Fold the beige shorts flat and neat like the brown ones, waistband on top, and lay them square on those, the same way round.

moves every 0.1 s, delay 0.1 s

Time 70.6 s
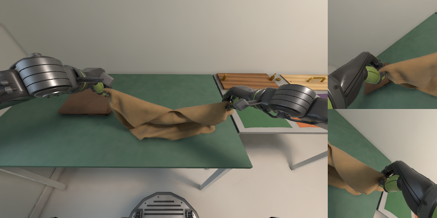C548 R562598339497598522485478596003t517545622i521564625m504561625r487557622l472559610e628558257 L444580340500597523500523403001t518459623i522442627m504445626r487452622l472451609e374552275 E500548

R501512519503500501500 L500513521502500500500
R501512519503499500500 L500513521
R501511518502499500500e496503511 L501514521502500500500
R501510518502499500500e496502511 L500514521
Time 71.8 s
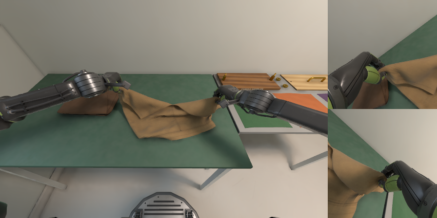C548 R563613364494595532483468593003t517545622i521564625m504561625r487557622l472559610e623565270 L445601367499595532500532405000t518459623i522442627m504445626r487452622l472451609e381561285 E500548

R500509515503499500500 L499514518503500500500
R500508515503500500500 L500514519503500500500
R500507515503500501500 L499513519503500500500
R501508515503499501500 L500513518503500500500
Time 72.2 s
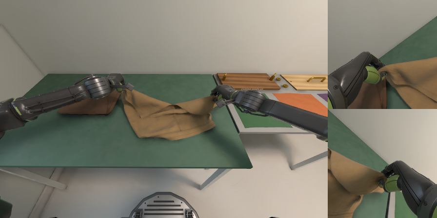C548 R563618371493593536482464591003t517545622i521564625m504561626r487557622l472559610e620568274 L445607376499593536500536407000t518459623i522442627m504445626r487452622l472451609e384565288 E500548

R500507515503499500500 L499513518504500500500
R500507515503499500500 L500513518504500499500
R500507516503500501500 L499512519503500499500
R500507516 L500513519502500500500e512506509
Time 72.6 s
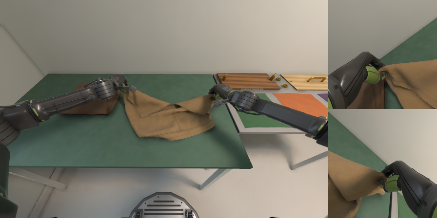C548 R563622378492592539481460590003t517545622i521564625m504561626r487557622l472559610e617572277 L445614385500592540500540408000t518459623i522442627m504445626r487452622l472451609e388570291 E500548

R500507516502500500500 L499513519502500500500e513505510
R500507516503500500500 L499513519503500500500
R500507516 L500513518503500500500
R500506516502500501500 L500512519503500500500
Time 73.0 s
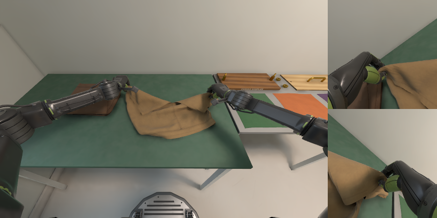C548 R563626386491590542481457588003t517545622i521564625m504561626r487557622l472559610e613575281 L445620394500591542500542409000t518459623i522442627m504445626r487452622l472451609e393573295 E500548

R500505517503500501500 L499511519
R500505516e488512508 L499511517502499500500
R500504513502500500500e488513508 L500509515503500500500
R500503510e491510504 L500507512502500500500
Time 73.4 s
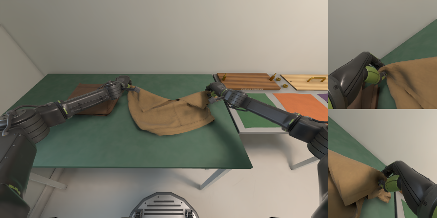C548 R563629394490589545482454587003t517545622i521565625m504561626r487557622l472559610e608579286 L445626402500589545500545411000t518458623i522442627m504445626r487452622l472451609e400577298 E500548

R500502507 L499505508
R500500503501500500500 L500502503501500500500
L500499500
L500498499
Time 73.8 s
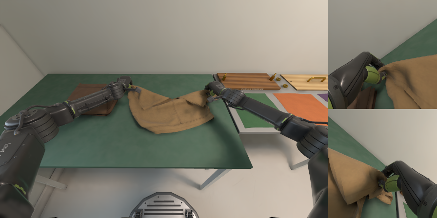C548 R563630397490588546482453586003t517545622i521565626m504561626r487557622l472559610e606581287 L445629407500588547500547412000t518458623i522442627m504445626r487452622l472451609e403579300 E500548

hold
hold
R499498499 L500498499t500475488i498522491l500499500
R499497499499500500500t500509495i499493497m500498498r500507501l499507501 L500496500499500500500t499488495i499510496m500501498r499490502l497491502
R500496500t498483502i499509500m500513500r500517501l497518502 L499495500t496514501i498488499m499483500r498476502l498478503
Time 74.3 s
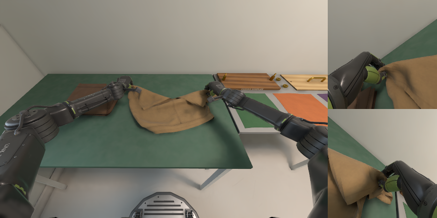C548 R563630397490588546482453586003t517545622i521565626m504561626r487557622l472560610e606582287 L445629407500588547500547412001t519459623i525442627m504444626r487452622l472450609e403579300 E500548

R500495500499500499500t498466503i500520500m500522500r500522501l500522501 L499495499499500500500t495533502i498474499m500471499r499468501l500466500
R500496499t499462502i500522500m500520500r500522499l502519498 L499496499t497536501i498478499m500475499r501473499l501475499
R499495498499500500500t500474500i500514500m500513500l502512498 L500496499499500500500t499523500i498482499m500485499r502485498l501486498
R499496498499500500500t500488499i500504500 L500497499t500507499i499493499r501493498l502493498
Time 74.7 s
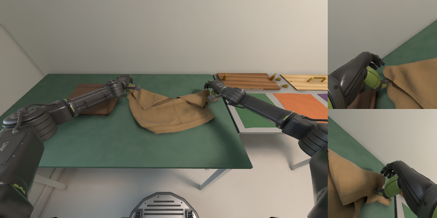C548 R563629397491589544481455587057t515512625i521585625m504583626r487583622l472585610e606579288 L445627407500589545500545411058t515490625i522419626m504416625r486417623l471416611e403577300 E500548

R500496499499500499500t500496500m500502500 L500496499499500500500m500499500
R500496499t500501500 L500495499498500500500r500498500
R500495499499500500500 L500495499
R499496499 L499496499499500500500
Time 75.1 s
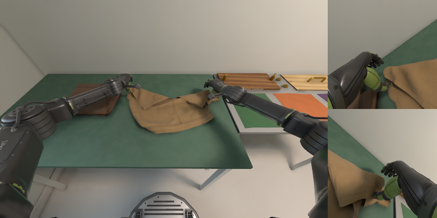C548 R563627397491590543481456588066t515506624i521587626m504586626r487587622l472589609e606578288 L445626407500590543500543410065t515493624i521413625m504414625r487413622l472411609e403576301 E500548

R499495499499500500500 L499496499
R499491499498500500500 L499491499499500500500
R500484498498500499500 L500486497498500499500
R500478497497499499500 L500479495497500500500e496483502
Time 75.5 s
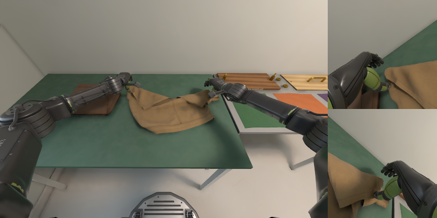C548 R563625397491591541481459589065t515506624i521587626m504586626r487587622l472589609e606575289 L445623407500591542500542409065t515493624i521413625m504414625r487413622l472411609e403574301 E500548

R500472496497498499500 L500475492496500500500e495479502
R500470495496498499500 L501472490496500500500
R499472494495498499500 L502474488495500500500
R499478493495498499500 L503478487495500500500
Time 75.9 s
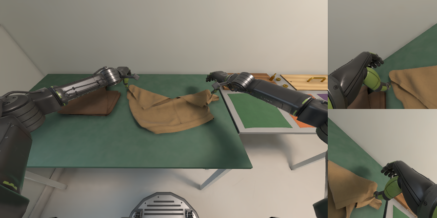C548 R563613395492593535478464591065t515506624i521587626m504586626r487587622l472589609e608566289 L445613403500593536500536407065t515493624i521413625m504414625r487413622l472411609e400567301 E500548

R499483491495498499500 L505481485495499500500
R498485489496497499500 L508484482495499500500
R499486488496497499500 L510485479496499499500
R499487486496498499500 L513485477496499499500
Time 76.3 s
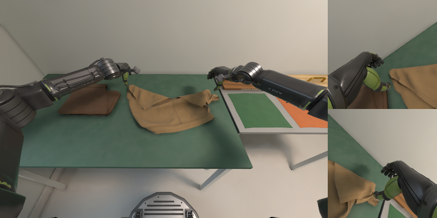C548 R563606391492595529474470592065t515506624i521587626m504586626r487587622l472589609e610560289 L448606396499596530501530404065t515493624i521413625m504414625r487413622l472411609e398561300 E500548

R498488485496498498500 L515486475495498500500e500487501
R498489484495497498500 L517486474495498500500
R499490483495497499500 L518488473495499500500
R498490482496498499500 L519489472495499500500
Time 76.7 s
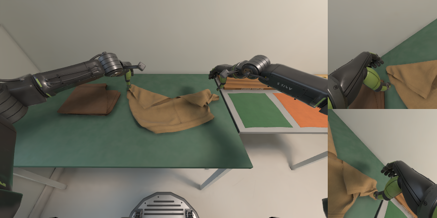C548 R563601385494597522470477593065t515506624i521587626m504586626r487587622l472589609e612556286 L455599385499597523504523403065t515493624i521413625m504414625r487413622l472411609e397556300 E500548

R497491481496498499500 L519490471495499500500
R498493481496497499500 L519492470495499500500
R498494481496497498500 L518493471496499500500
R498495481495498498500 L517495472496499500500
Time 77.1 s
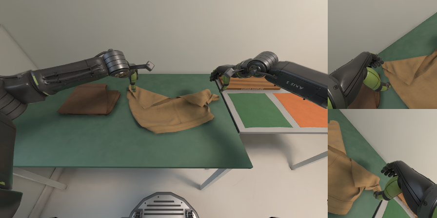C548 R562598377495599516466483593065t515506624i521587626m504586626r487587622l472589609e615554283 L463596372499599516506516401065t515493624i521413625m504414625r487413622l472411609e398553301 E500548

R497496481495498499500 L516497472495499499500e505492503
R497498481496497499500 L514498471495499499500e505495503
R498499482497497499500 L512499472496499500500e505498503
R497500481496497499500 L512502472496499500500e505498503
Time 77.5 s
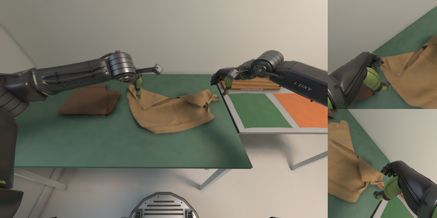C548 R561598368497599509462490592065t515506624i521587626m504586626r487587622l472589609e617553280 L470595360499600510507510401065t515493624i521413625m504414625r487413622l472411609e400552302 E500548

R496500480496496498500 L512503472496499500500
R496500480497496498500 L511504471496499500500
R496501480497497499500 L510505472497499500500
R496502481497497499500 L509506474497499500500
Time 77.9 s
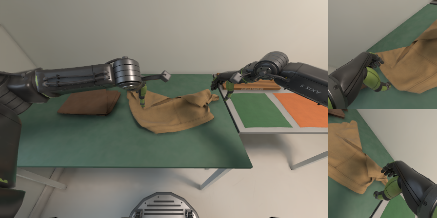C548 R560598360499600504457495590065t515506624i521587626m504586626r487587622l472589609e619553277 L475597348499600504509505401065t515493624i521413625m504414625r487413622l472411609e402551303 E500548

R496503483497497499500 L508506476497499499500
R496503486498498499500 L506506481497499499500
R497502490499498499500e501498498 L504504486
R498500494499499499500e501496498 L501502492499500500500
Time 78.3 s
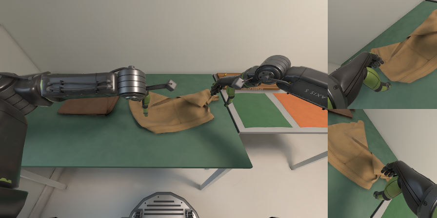C548 R559600353500600501454499589065t515506624i521587626m504586626r487587622l472589609e621553274 L479600339500600501511501401065t515493624i521413625m504414625r487413622l472411609e404553305 E500548

hold
L499499499
hold
hold
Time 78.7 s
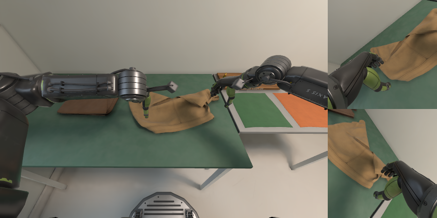C548 R559600353500600500453500588065t515506624i521587626m504586626r487587622l472589609e621552274 L479600337500600500511500401065t515493624i521413625m504414625r487413622l472411609e405553305 E500548

hold
hold
R498499499
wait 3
R497501501t500504500i500499500m500499500r500496500l500497500 L501502500t500499500i500501500m500501500r500501500l500501500
R495504502t500513500i500494500m500496499 L503505502
